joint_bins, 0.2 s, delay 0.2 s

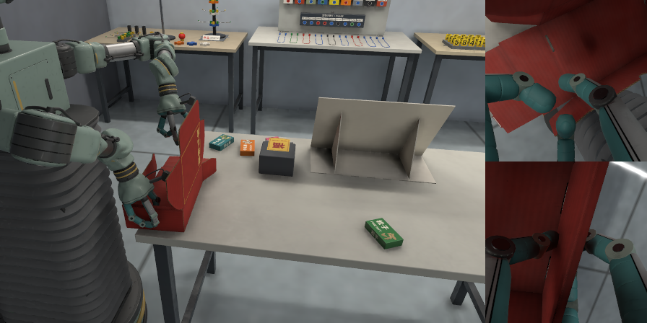R joints 98 26 -125 125 -147 81 7, 450 -130 808, 35 -6 -94, -20 -98 -1, 3, tips 0 -15 143, 7 3 142, -2 5 142. L joints 88 56 -90 129 -120 72 -26, 442 153 918, 25 -41 -88, 11 -89 44, 10, tips 0 0 147, 16 -10 108, -17 -10 109. Torso joints 317. Base. Camera 808 -880 1469, -12 86 -50, 99 15 1

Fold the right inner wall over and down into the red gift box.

126 128 127 127 126 128 129 12 128 128 128 128 128 128 128 128 128 128 128 128 128 128 128 128 18 128 128 128 128 128 128 128 128 128 128 128 128 128
